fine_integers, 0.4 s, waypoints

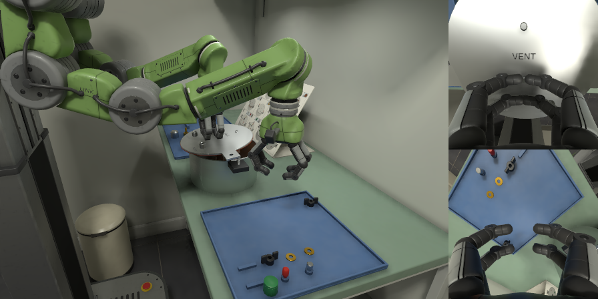R 501 -288 147, 0 0 -100, -71 70 0, 30, tips 18 -23 131, 18 23 130, -18 23 131, -18 -23 130. L 414 -15 147, 0 3 -100, -2 -100 -3, 2, tips 19 9 131, 18 -8 131, -18 -5 128, -18 5 129. Base. Camera 205 -788 465, 28 87 -41, 95 -31 -1
50082,-28766,14657,12169,-28944,-5,2968,1836,-2298,13083,1842,2270,13014,-1842,2264,13073,-1842,-2283,13010,41405,-1532,14690,-31077,355,80,161,1874,921,13092,1842,-841,13128,-1842,-479,12840,-1842,519,12865,0,0,0

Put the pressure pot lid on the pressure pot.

50046,-28770,14673,12171,-28948,-11,2978,1836,-2282,13080,1842,2283,12991,-1842,2254,13081,-1842,-2296,12987,42611,-1541,14879,-31087,349,-25,0,1851,-856,11667,1942,1859,10630,-1842,1810,11024,-1842,-1798,11026,-3,-10,-1
